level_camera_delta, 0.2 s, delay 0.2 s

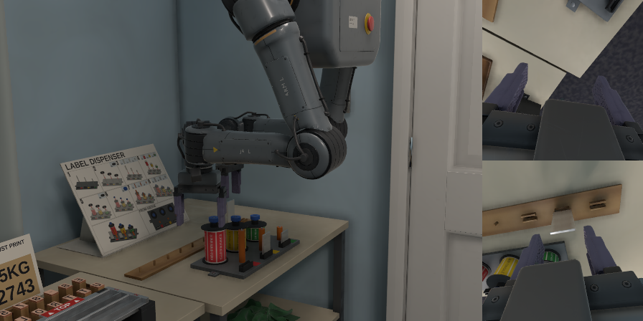R -42 435 1819, 0 100 0, 52 0 85, 58. L -104 393 1348, 0 100 0, 98 0 -20, 94. Base. Camera 1347, 0 18 98, 100 2 0

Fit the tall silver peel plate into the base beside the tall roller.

R500513500500500500500 L501500499500500500500 B500500500
